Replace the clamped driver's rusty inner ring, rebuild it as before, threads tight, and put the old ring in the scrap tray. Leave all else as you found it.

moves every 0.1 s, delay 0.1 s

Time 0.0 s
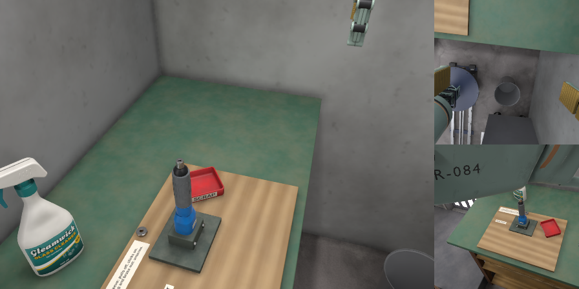C538 R584579465500600500532500595176e634450367

hold
R495501496
R487501490
R476502480
R467503473
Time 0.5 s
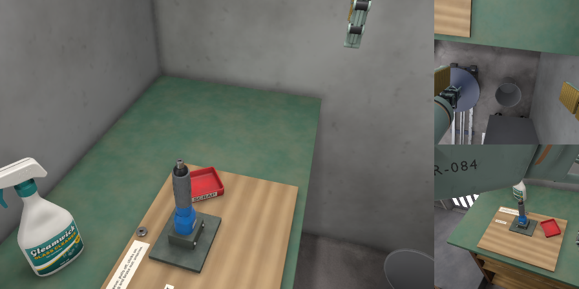C538 R577580459500600500532500595176e632449366

R461503468
R458503466
R458504465
R458504465
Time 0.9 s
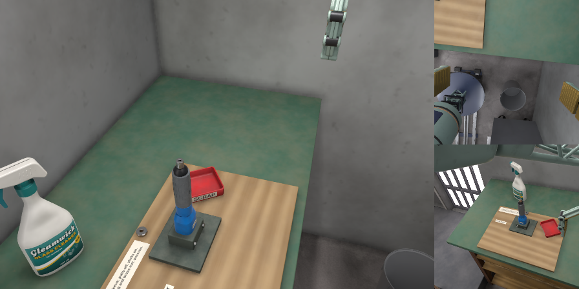C538 R562581447501600501532499595176e626449360

R458504465
R458503465
R458504466
R458504466
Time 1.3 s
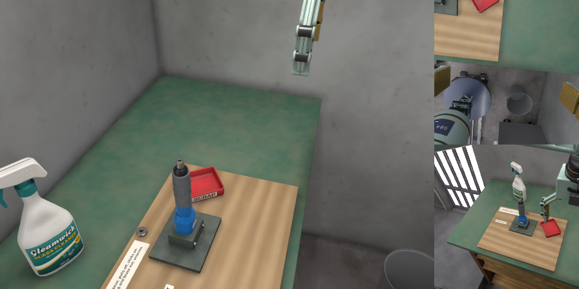C538 R542583431502600501532498595176e620449356

R457504466
R457504465
R458504466
R460504467
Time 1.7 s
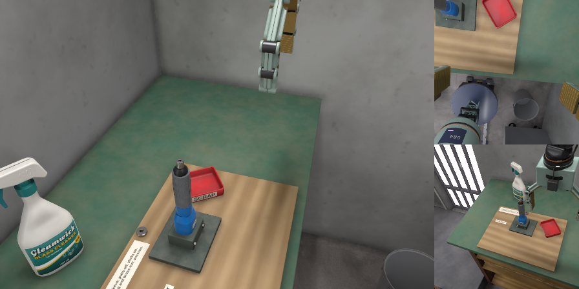C538 R526584418502600501532498595176e611451353

R466503473
R475502480
R486502489
hold
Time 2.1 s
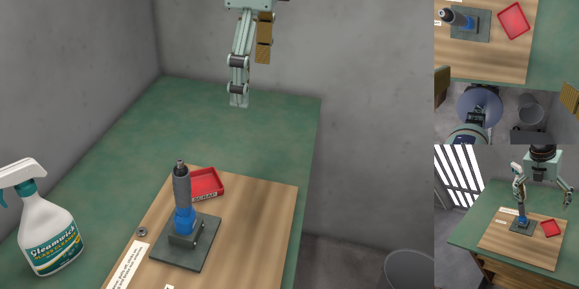C538 R515585409501600501532499595176e605453351

hold
hold
R499500499499500501460
R492501494500500500460
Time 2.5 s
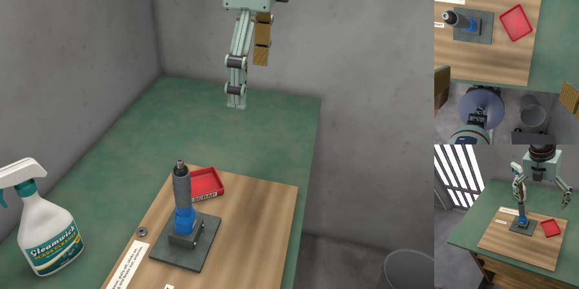C538 R515586409500600500532500595174e606453351

R486502489500500500460
R480503484500500500460
R478504482500500500460
R477505480500500500460
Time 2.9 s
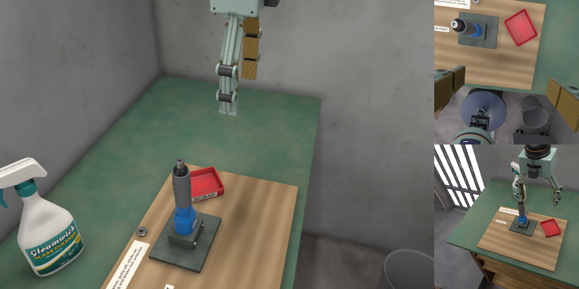C538 R508586404500600500532500595132e601454350

R477506480500500501460
R477506482499500501460
R477506481499500501460
R477507482499500501460
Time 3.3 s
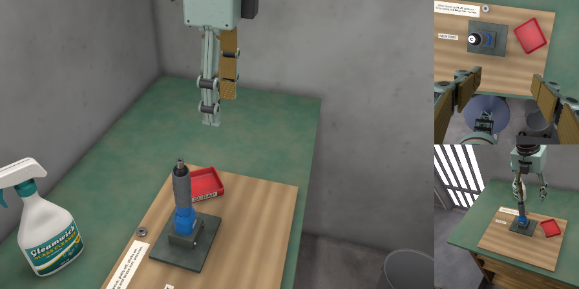C538 R498589396501600500532500595075e594457348

R478507481500500501465
R478507482
R478509481
R478511482
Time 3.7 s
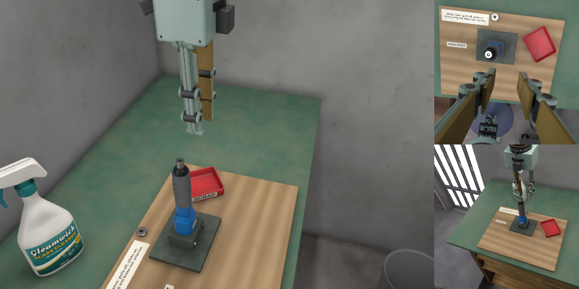C538 R488592388501600501532499595040e587459346

R479512483
R483513487
R489513491
R494508495
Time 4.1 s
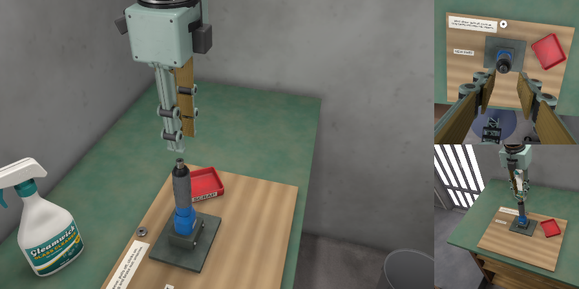C538 R481598382501600501532499595040e581463345

hold
hold
hold
R500512500
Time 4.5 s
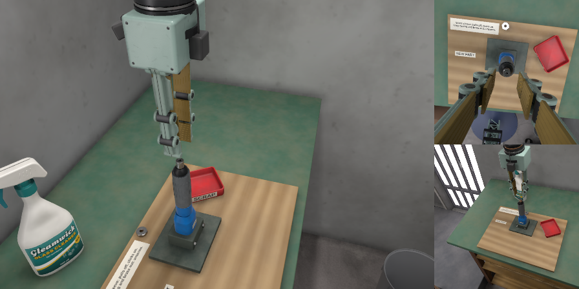C538 R480598382500600500532500595040e581463345

R500523500
R499528501
R500523501
R500514500
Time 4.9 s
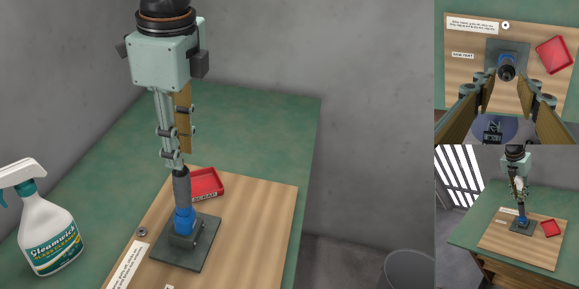C538 R480608382500600500532500595040e577465347

hold
hold
hold
R500500500500499500460
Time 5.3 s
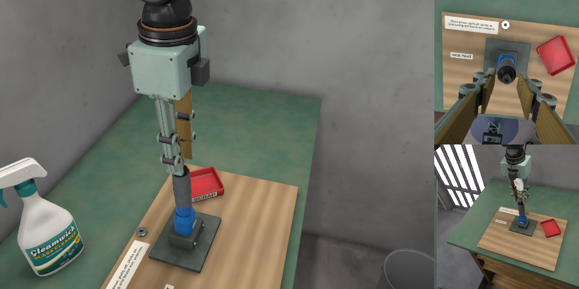C538 R480609382500600500532500595040e576466347

hold
hold
hold
hold
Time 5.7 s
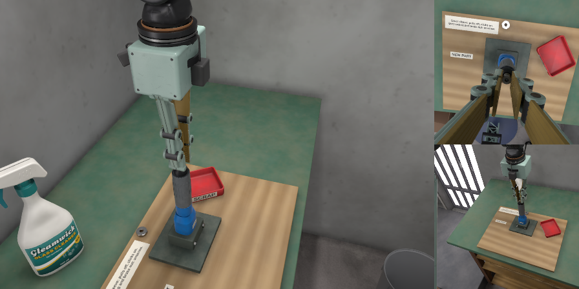C538 R480609382500600500532500595015e576466347

hold
hold
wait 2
R500497501
R500494501
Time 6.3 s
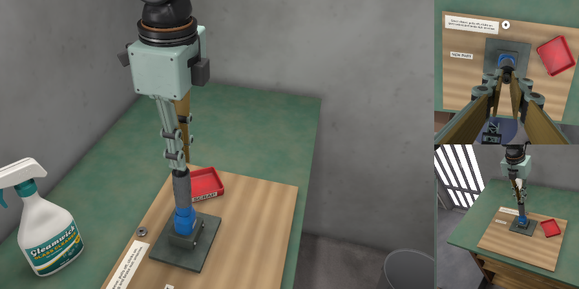C538 R480609382500600500532500595014e576466347

R500490500
R500491500
R500489500
R500488500
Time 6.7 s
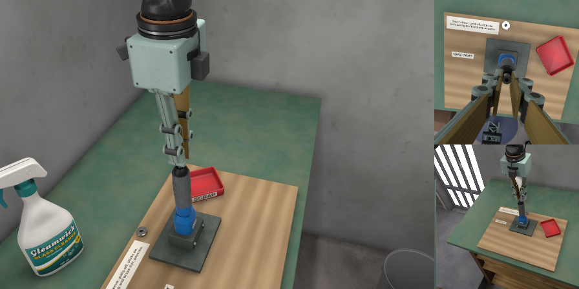C538 R480606382500600500532500595014e578464346

R501492500
R500498500
hold
hold
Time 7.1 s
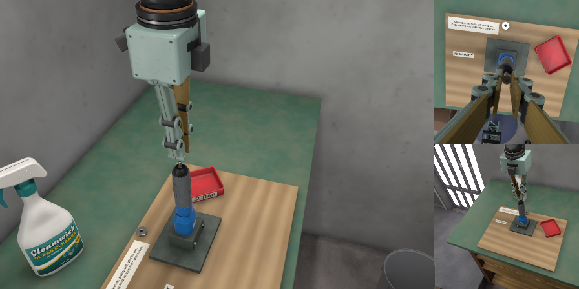C538 R480603382500600500532500595014e579464346

R506499500
R513500500
R526507501
R537518501
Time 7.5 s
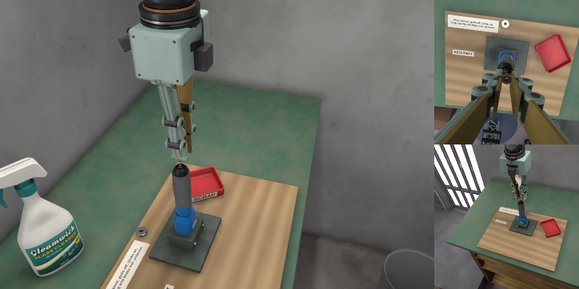C538 R484603382500600500531500595014e582462345

R545526501
R546530500
R545533501
R543536501
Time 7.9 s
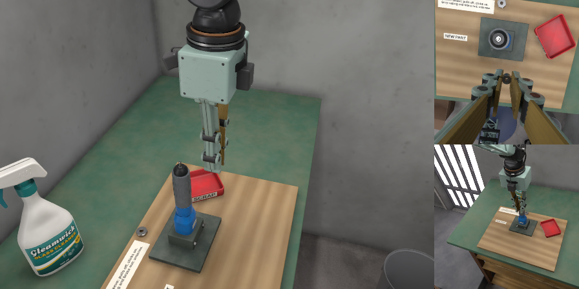C538 R502615382499600500532500595014e590458346

R541538501
R540539501
R537541500
R534544500
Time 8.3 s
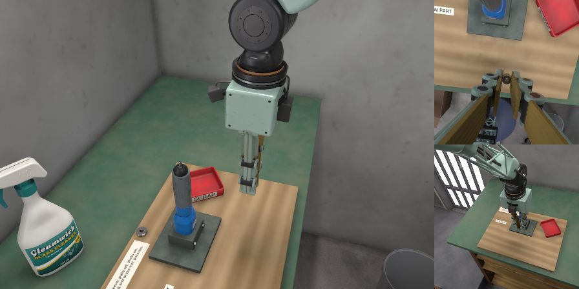C538 R520631382499600500532500595014e591458349

R530547500
R526549500
R520550500
R514549501
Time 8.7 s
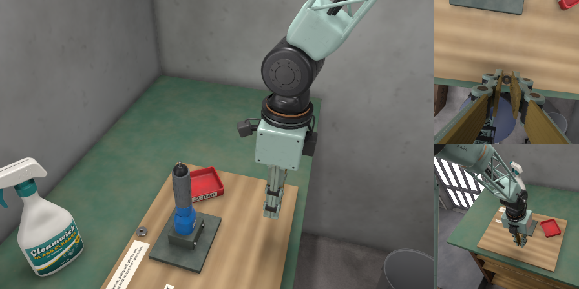C538 R532654382500600500531500595014e582465357

R508539500
R503527500
R501513500
hold
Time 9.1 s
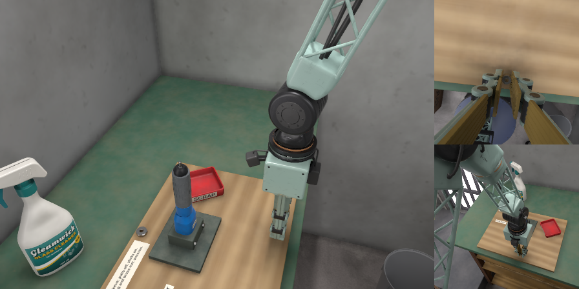C538 R535667382500600500532500595014e573472362

hold
hold
hold
R500502500
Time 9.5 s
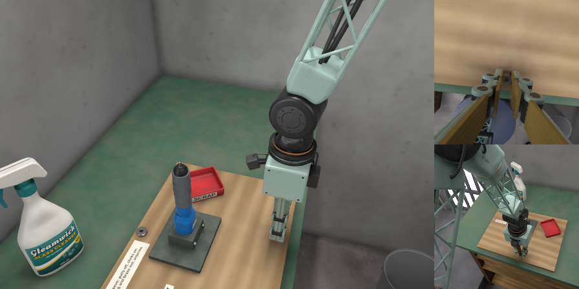C538 R535667382500600500532500595014e573472362

R500505500
R500506500
R500506500
R500505500
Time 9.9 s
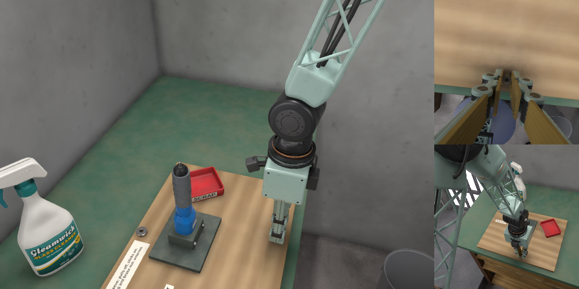C538 R535669382500600500532500595014e571474363

R500500500
hold
hold
hold
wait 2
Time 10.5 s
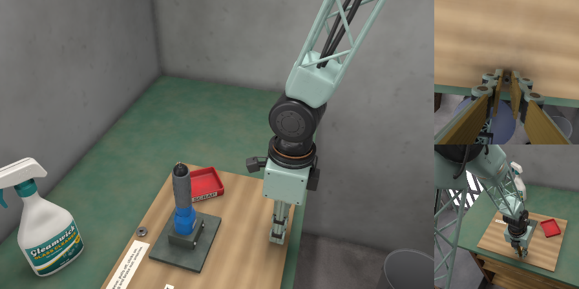C538 R535669382500600500532500595014e571474363

R499500500500500500520
hold
hold
hold
hold
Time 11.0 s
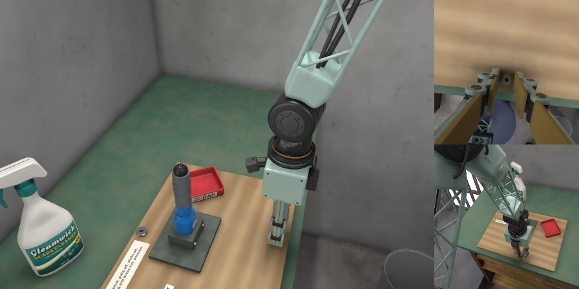C538 R534669382500600500532500595034e571474363

hold
R500499500
R498491499
R495480499
R487467497
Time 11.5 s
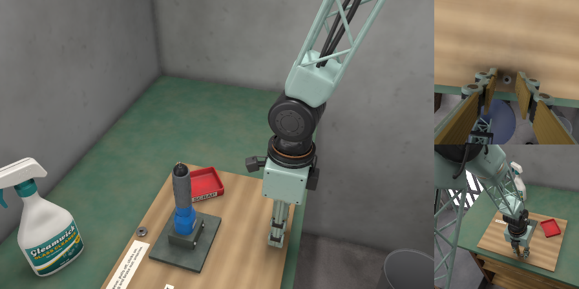C538 R534666382500600500532500595034e574471361

R478459496500501500514
R471455495
R468454495
R465455496
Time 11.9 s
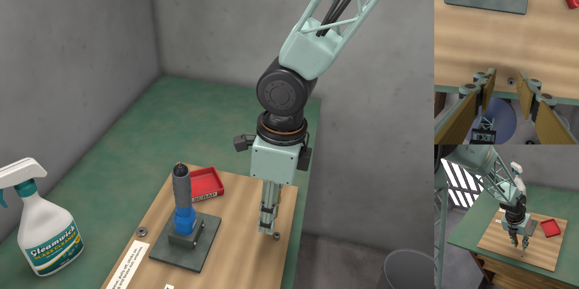C538 R523647380500600501532499595048e582464352

R464455496
R462457497
R461458497
R458461498
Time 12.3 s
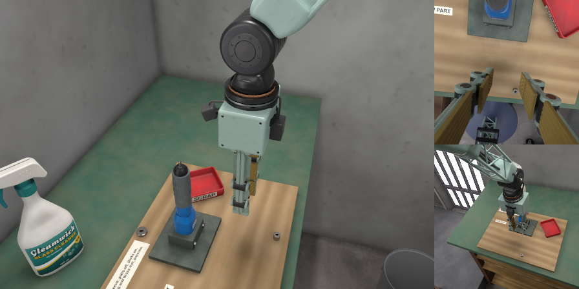C538 R507628379500600501532499595048e585461347

R456463499
R453470503
R453476505
R459488506
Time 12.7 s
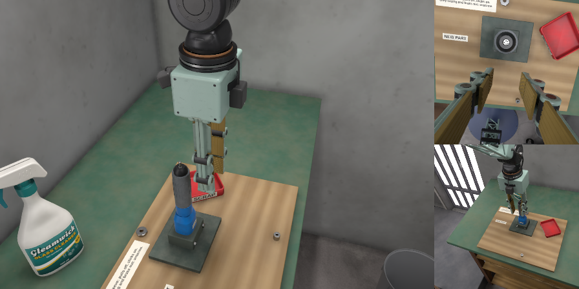C538 R491615380501600501532499595048e580464346

R471496506
R484502505
R494501502
hold
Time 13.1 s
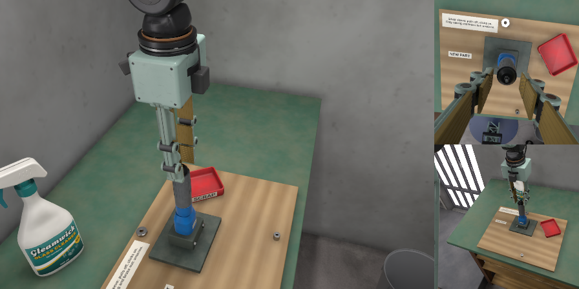C538 R480613382501600500532500595048e574467347

hold
R500501501500500501474
hold
hold
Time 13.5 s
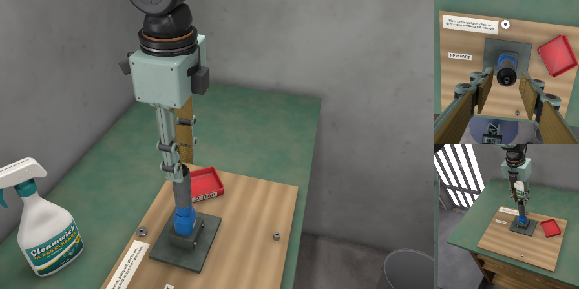C538 R480613382500600500532500595043e575467347

hold
hold
R500500500
R500499500
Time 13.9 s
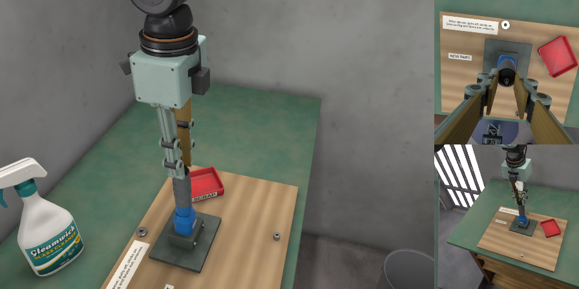C538 R480613382500600500532500595028e575467347

R500490500
R500479500
R501464500
R502462500
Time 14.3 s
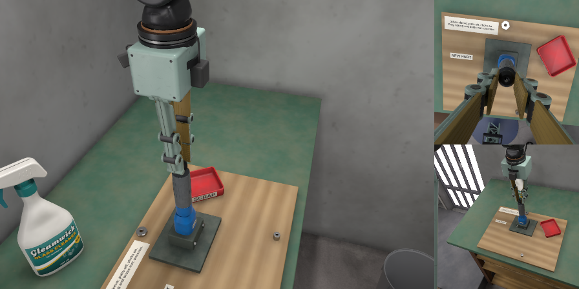C538 R480606382499600500532500595028e578464346

R505476503
R511492507
R520511512
R528525516
